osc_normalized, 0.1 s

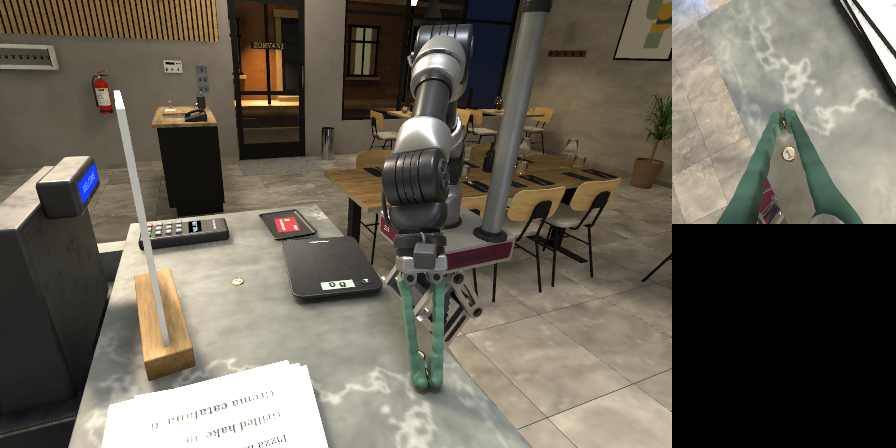R 447 571 19, 9 43 -90, 96 -28 -5, 1. Camera 704 873 400, -34 -85 -41, -93 36 3

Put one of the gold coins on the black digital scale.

[0.003, 0.000, 0.008, 0.000, 0.000, 0.000, 0.99]
